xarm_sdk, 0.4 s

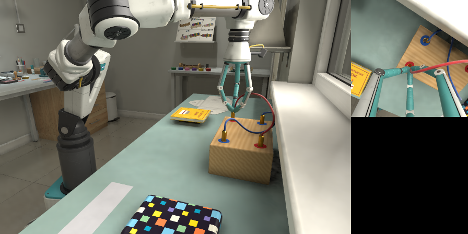R 692 -234 125, 1 0 -100, -25 -97 -1, 0, tips 0 -3 200, 5 5 199, -2 3 199. Base. Camera 581 -968 340, -10 94 -32, 99 10 0
arm.set_servo_cartesian([692.4, -233.6, 124.9, -179.7, -0.4, -14.3])
arm.set_gripper_position(0)
arm.move_thumb(0.0, -3.4, 199.7)
arm.move_index(5.2, 5.0, 199.2)
arm.move_middle(-2.1, 3.0, 198.9)
base.move(0.0, 0.0, 0.0)

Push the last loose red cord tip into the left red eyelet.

arm.set_servo_cartesian([692.0, -234.1, 119.5, -180.0, -0.1, -14.3])
arm.set_gripper_position(217)
arm.move_thumb(0.0, 24.6, 186.5)
arm.move_index(-26.2, -14.6, 182.3)
arm.move_middle(27.8, -15.9, 181.4)
base.move(-0.2, -0.2, 0.0)
